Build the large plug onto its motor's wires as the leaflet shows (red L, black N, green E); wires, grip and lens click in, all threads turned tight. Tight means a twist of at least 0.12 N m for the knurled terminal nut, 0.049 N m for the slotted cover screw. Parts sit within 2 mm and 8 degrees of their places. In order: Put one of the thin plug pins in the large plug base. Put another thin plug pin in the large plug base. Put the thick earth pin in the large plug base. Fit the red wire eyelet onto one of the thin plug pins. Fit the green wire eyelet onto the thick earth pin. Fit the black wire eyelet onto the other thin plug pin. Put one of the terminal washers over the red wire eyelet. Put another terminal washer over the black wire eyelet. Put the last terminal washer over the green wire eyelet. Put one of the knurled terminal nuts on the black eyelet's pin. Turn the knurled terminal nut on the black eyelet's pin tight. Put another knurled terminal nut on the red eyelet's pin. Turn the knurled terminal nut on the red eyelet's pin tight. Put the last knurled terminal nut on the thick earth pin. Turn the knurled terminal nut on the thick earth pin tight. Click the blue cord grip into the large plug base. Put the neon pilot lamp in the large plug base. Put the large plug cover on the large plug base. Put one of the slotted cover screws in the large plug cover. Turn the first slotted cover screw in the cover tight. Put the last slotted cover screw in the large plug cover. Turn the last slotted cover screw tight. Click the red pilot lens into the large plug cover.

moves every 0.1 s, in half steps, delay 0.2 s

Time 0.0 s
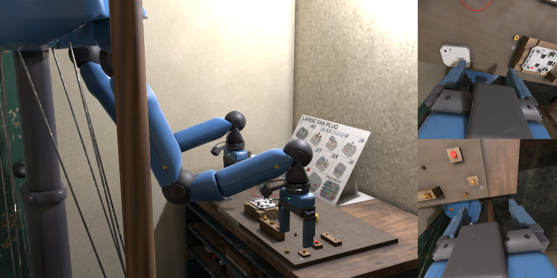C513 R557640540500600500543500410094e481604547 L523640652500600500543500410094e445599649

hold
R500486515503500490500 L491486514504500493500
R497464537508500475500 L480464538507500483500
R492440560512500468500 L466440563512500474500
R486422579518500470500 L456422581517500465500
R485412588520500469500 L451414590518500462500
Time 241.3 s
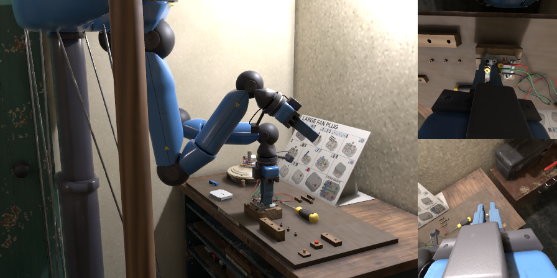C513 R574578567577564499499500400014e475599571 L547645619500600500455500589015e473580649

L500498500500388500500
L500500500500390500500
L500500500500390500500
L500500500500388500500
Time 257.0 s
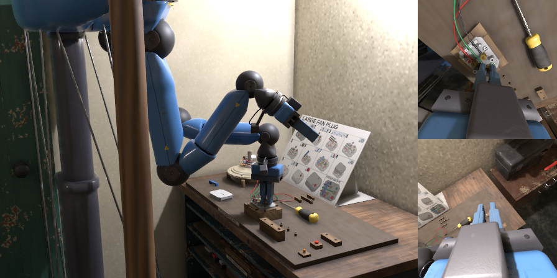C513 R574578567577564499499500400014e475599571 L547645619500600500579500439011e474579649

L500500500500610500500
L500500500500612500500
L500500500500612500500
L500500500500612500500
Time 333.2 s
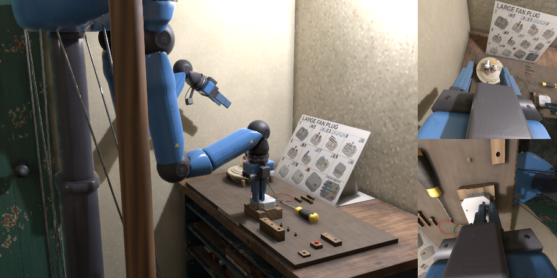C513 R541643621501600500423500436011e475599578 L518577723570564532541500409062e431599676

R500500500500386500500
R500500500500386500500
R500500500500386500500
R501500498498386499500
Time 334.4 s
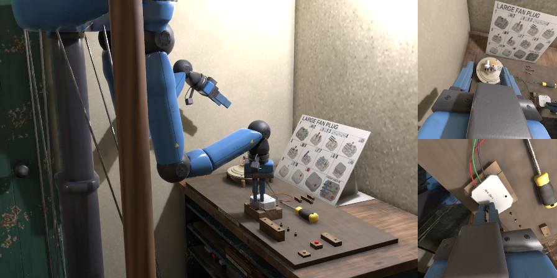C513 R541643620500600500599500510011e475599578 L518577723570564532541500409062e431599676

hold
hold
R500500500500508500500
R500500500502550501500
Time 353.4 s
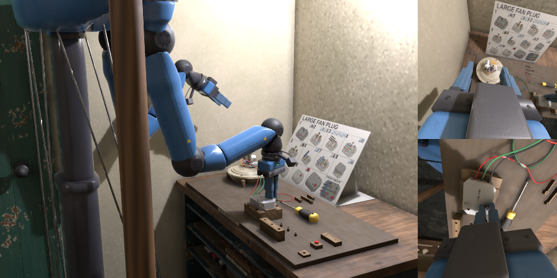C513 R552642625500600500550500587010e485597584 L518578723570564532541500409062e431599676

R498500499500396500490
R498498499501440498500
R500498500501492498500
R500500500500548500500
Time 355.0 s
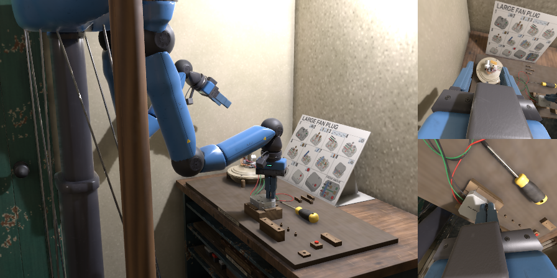C513 R551642625500600500586500449006e485597584 L518577723570564532541500409062e431599676

R502500501500610500500
R502500501500610500500
R500500500501612498500
R500500500501612498500
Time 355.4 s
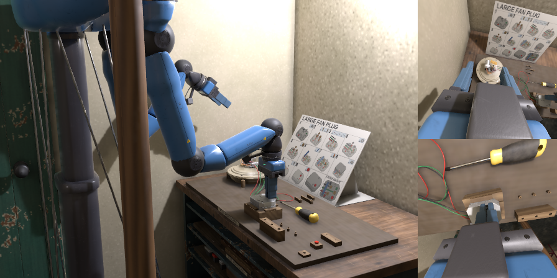C513 R551642625500600499519499402006e485597584 L518577723570564532541500409062e431599676

R502500501500612500500
R502500501500612500500
R500500500501612498500
R500500500501612498500
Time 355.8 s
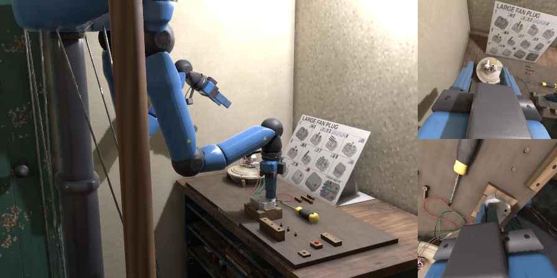C513 R551642625500600499438499421006e485597584 L518577723570564532541500409062e431599676

R500500500500610500500
R500500500500610500500
R500500500501612498500
R500500500501612498500
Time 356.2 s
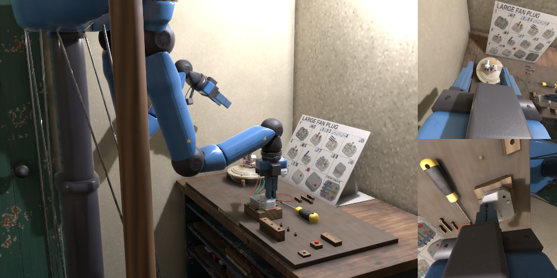C513 R551642625500600499400500495006e485597584 L518577723570564532541500409062e431599676

R500500500500604500500
R500500500500564500500
R500500500500522500500
hold
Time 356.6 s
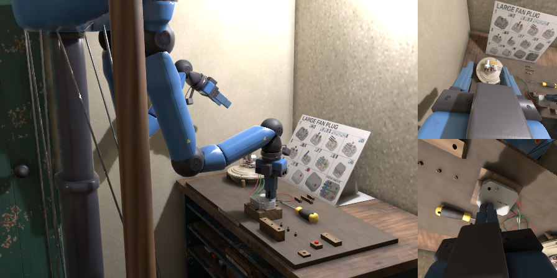C513 R552642625500600500420500560006e485597584 L518577723570564532541500409062e431599676

hold
R500500500500496500510
R500500500500486500505
R500500500500448500500
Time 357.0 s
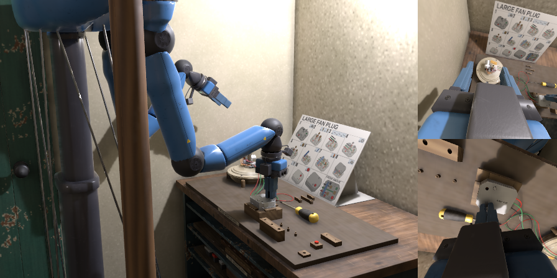C513 R552642625500600500421500561006e485597584 L518577723570564532541500409062e431599676

R500500500500410500500
R500500500500392500500
R500498500500390500500
R500498500500388500500
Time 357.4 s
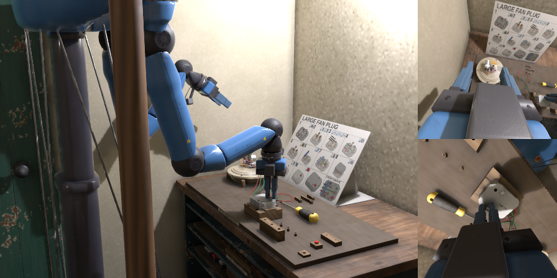C513 R552642625500600500400500507011e485597584 L518578723570564532541500409062e431599676

R500500500500388500500
R500500500500388500500
R498500499499388502500
R498500499499388502500
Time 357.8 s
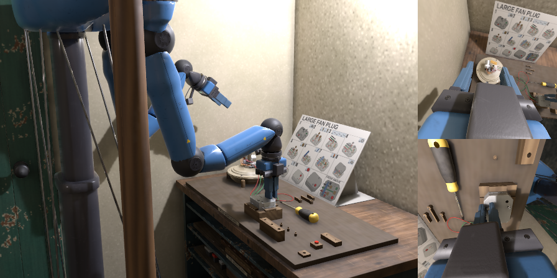C513 R552642625501600500429500430011e485597584 L518577723570564532541500409062e431599676

R500500500500390500500
R500500500500390500500
R500498500500388500500
R500498500500388500500
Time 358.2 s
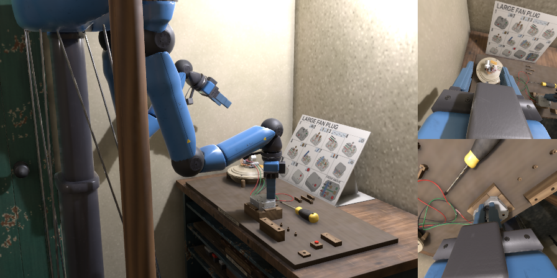C513 R552642625500600500506500400011e485597584 L518577723570564532541500409062e431599676

R500500500500390500500
R500500500500390500500
R500500500500388500500
R500498500500388500500
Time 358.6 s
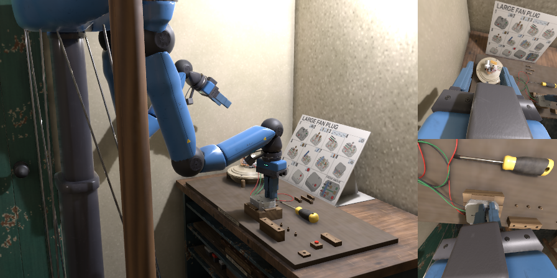C513 R552642625500600500579500439011e485597584 L518577723570564532541500409062e431599676

R500500500500388500500
R500500500500388500500
R499500497500390500500
R498498499500390500500
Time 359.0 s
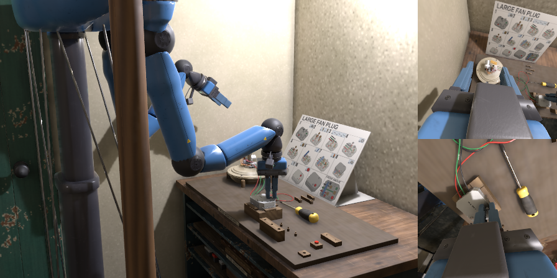C513 R552642625500600500598500520011e485597584 L518577723570564532541500409062e431599676

R500500500501388498500
R500500500501388498500
R500500500500388500500
R500498500500388500500
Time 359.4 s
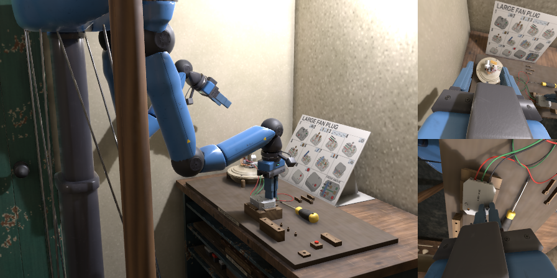C513 R552642625500600500550500587011e484597584 L518578723570564532541500409062e431599676

R500498500500398500489
R500500500500440500500
R500500500500490500500
R500500500500548500500
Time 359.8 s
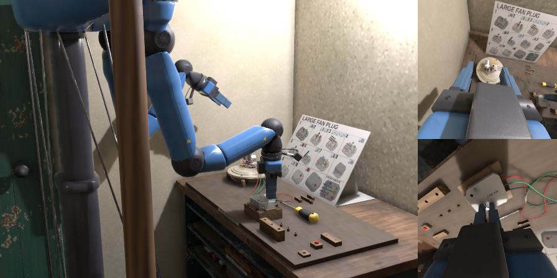C513 R552642625500600500485500599011e485597584 L518578723570564532541500409062e431599676

R498500499500592500500
R498500499500608500500
R500500500500610500500
R499500502500612500500
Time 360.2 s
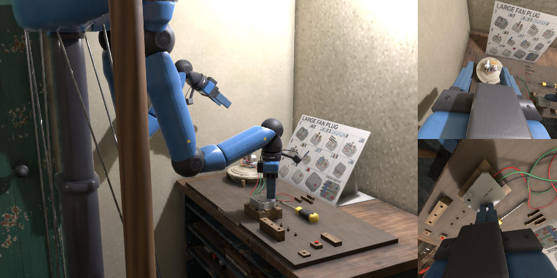C513 R552642625500600500539500592006e485597584 L518577723570564532541500409062e431599676

R499500502500612500500
R499500502500610500500
R499500502500612500500
R499500502500612500500
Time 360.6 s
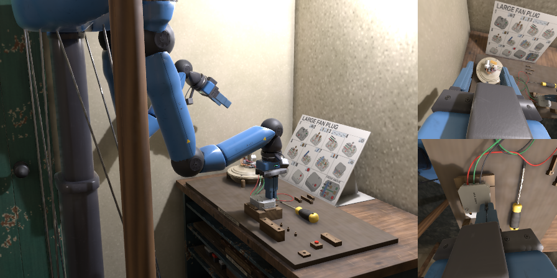C513 R552642625500600500595500531006e485597584 L518577723570564532541500409062e431599676

R501500503500610500500
R501500503502610501500
R501500503503612499500
R502500501501612498500
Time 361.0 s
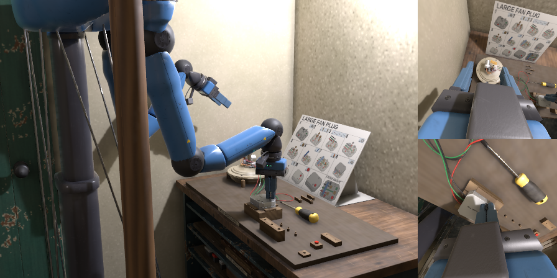C513 R551642625500600500586500449006e485597584 L518577723570564532541500409062e431599676

R502500501500612500500
R502500501500612500500
R502500501500612500500
R502500501501610498500
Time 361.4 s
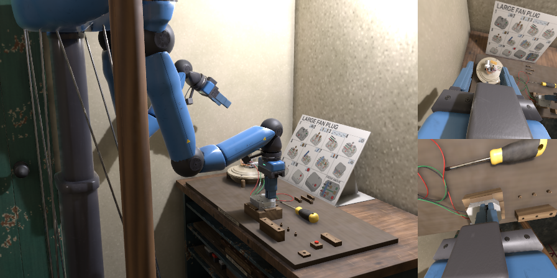C513 R551642625500600500528500404006e485597584 L518577723570564532541500409062e431599676

R502500501501610498500
R502500501501612498500
R502500501500612500500
R503500499500610500500
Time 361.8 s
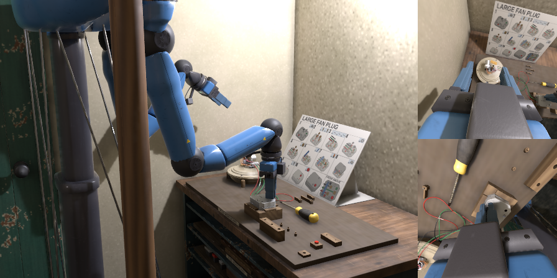C513 R551642625500600500438500422006e485597584 L518577723570564532541500409062e431599676

R503500499501612498500
R500500500501612498500
R500500500500612500500
R500500500500612500500
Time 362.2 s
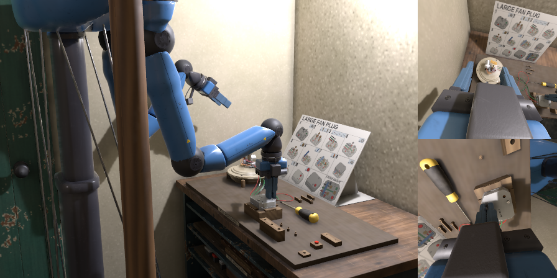C513 R552642625500600500400500495006e485597584 L518577723570564532541500409062e431599676

R500500500500604500500
R500500500500564500500
hold
hold
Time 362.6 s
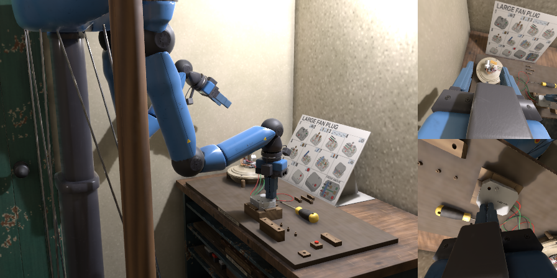C513 R552642625500600500421500561006e485597584 L518577723570564532541500409062e431599676

hold
R500500500500498500510
R500500500500488500504
R500500500500448500500
R500500500500408500500
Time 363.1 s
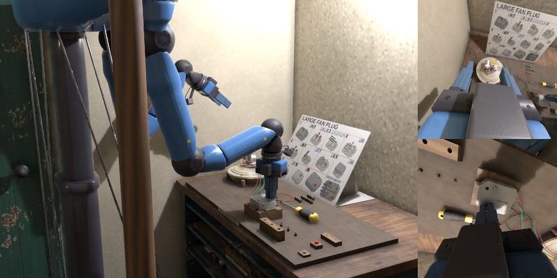C513 R552642625500600500420500560006e485597584 L518577723570564532541500409062e431599676

R500500500500392500500
R498498499500390500500
R498498499500388500500
R500500500500388500500
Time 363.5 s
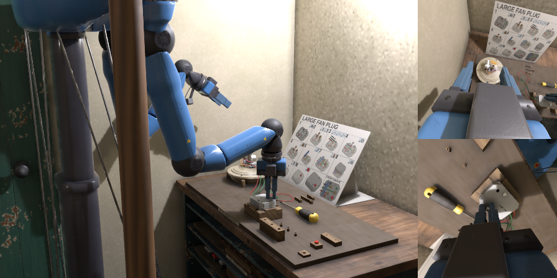C513 R552643625500600500400500497010e485597584 L518578723570564532541500409062e431599676

R500500500500390500500
R500500500500390500500
R500500500500388500500
R500500500500388500500
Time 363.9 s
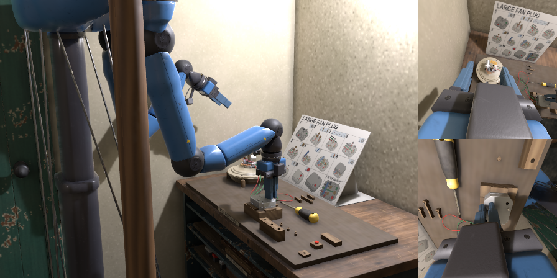C513 R552642625500600500437500423010e485597584 L518577723570564532541500409062e431599676

R500498500500388500500
R500498500500388500500
R500500500500390500500
R498500499498390499500
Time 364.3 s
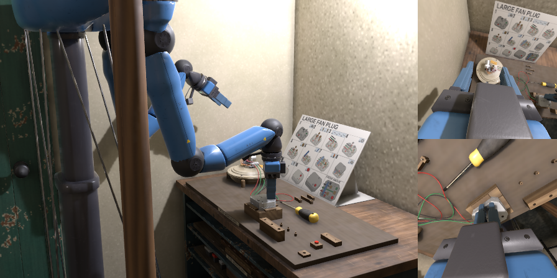C513 R552642625500600500517500401010e485597584 L518577723570564532541500409062e431599676

R498500499498388499500
R500500500500388500500
R501498498500388500500
R501498498500388500500
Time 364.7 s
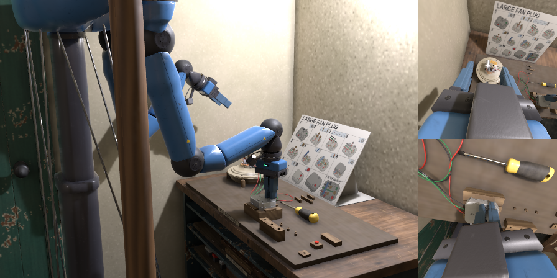C513 R551643625500600500585500448010e484597584 L518577723570564532541500409062e431599676

R500500500500388500500
R500500500500390500500
R500500500498390499500
R500500500498388499500
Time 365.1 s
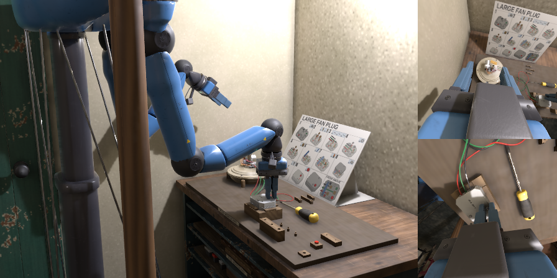C513 R552642625500600500595500530010e485597584 L518577723570564532541500409062e431599676

R499498502500388500500
R500498500500390500500
R500500500500388500500
R498500499500396500490
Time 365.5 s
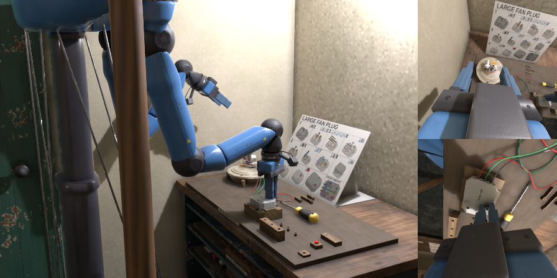C513 R552642625500600500550500587010e485597584 L518578723570564532541500409062e431599676

R498500499500440500500
R500500500500490500500
R500500500500548500500
R500500500500592500500
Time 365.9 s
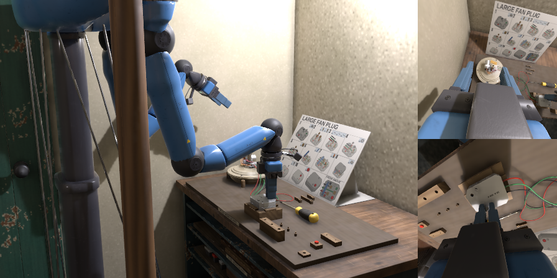C513 R552642625500600500483500599007e485597584 L518577723570564532541500409062e431599676

R500500500500608500500
R500500500500610500500
R500500500500612500500
R500500500500612500500
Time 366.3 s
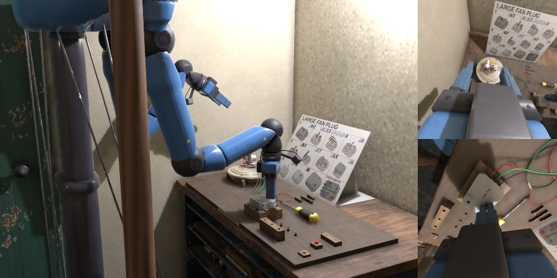C513 R552642625500600500548500588006e485597584 L518577723570564532541500409062e431599676

R500500500501612498500
R500500500501612498500
R500500500500612500500
R500500500500610500500
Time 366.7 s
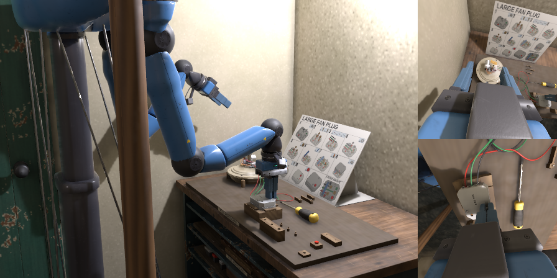C513 R552642625500600500598500521006e484597584 L518577723570564532541500409062e431599676

R500500500500610500500
R500500500502612501500
R500500500502612501500
R500500500500612500500
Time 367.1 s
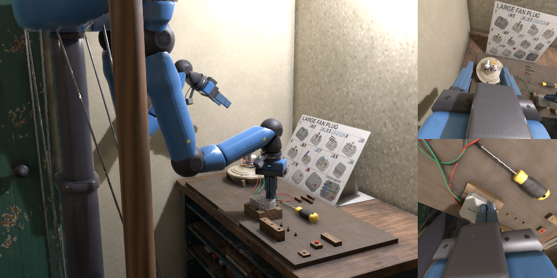C513 R552643625500600500580500440006e484597584 L518577723570564532541500409062e431599676

R500500500500612500500
R500500500500612500500
R500500500500610500500
R500500500500610500500
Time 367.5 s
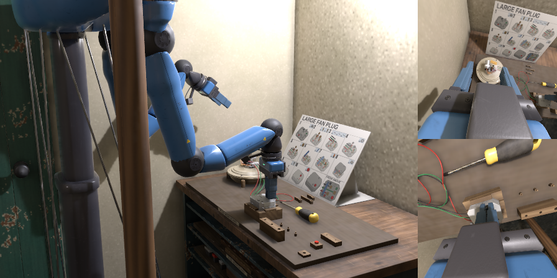C513 R551643625500600500518500402006e485597584 L518577723570564532541500409062e431599676

R500500500500612500500
R500500500500612500500
R500500500500610500500
R500500500500610500500
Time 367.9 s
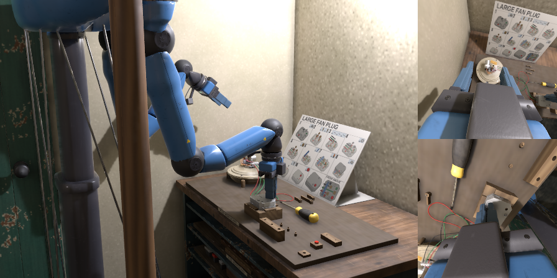C513 R551643625500600500430500429006e485597584 L518577723570564532541500409062e431599676

R500500500500612500500
R500500500500612500500
R500500500500612500500
R500500500500604500500
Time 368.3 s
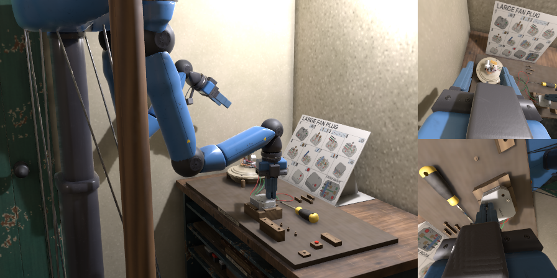C513 R551643625500600500400500506006e485597584 L518577723570564532541500409062e431599676

R500500500500564500500
R500500500500522500500
hold
hold
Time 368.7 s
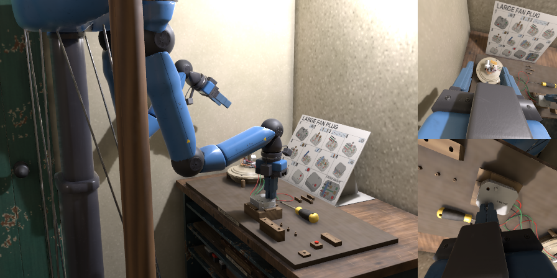C513 R552643625500600500421500561006e485597584 L518577723570564532541500409062e431599676

R500500500500496500510
R500500500500486500505
R500500500500448500500
R500500500500410500500
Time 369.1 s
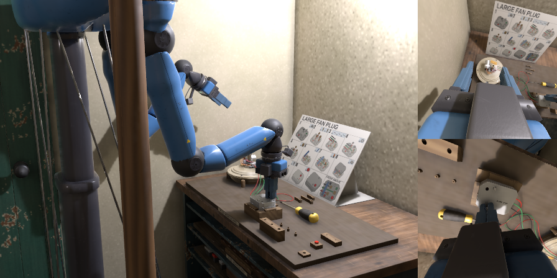C513 R552643625500600500421500561006e485597584 L518577723570564532541500409062e431599676

R500498500500394500500
R500498500500388500500
R500500500500388500500
R500500500500388500500
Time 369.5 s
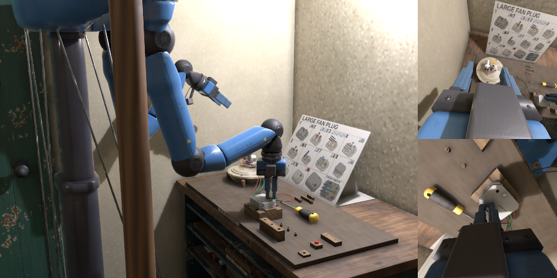C513 R552643625500600500400500497011e485597584 L518578723570564532541500409062e431599676

R500500500500388500500
R500500500500388500500
R500500500500390500500
R500498500500390500500
